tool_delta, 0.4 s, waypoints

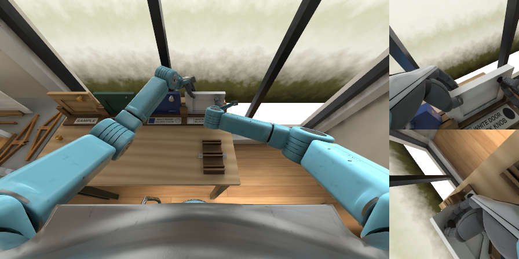R 115 467 497, 0 0 100, 29 96 0, 18, tips 15 30 124, 24 63 125, 7 65 125. L -7 460 532, 42 91 0, 0 0 -100, 13, tips 15 -33 124, 23 -60 125, 7 -61 125. Base. Head 0 56. Camera 631, 0 83 56, 100 0 0

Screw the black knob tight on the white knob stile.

R500500500500499527485t502514496i499494498m500494498 L500500501500500500487t502473489i498514495m499512494 B500500500
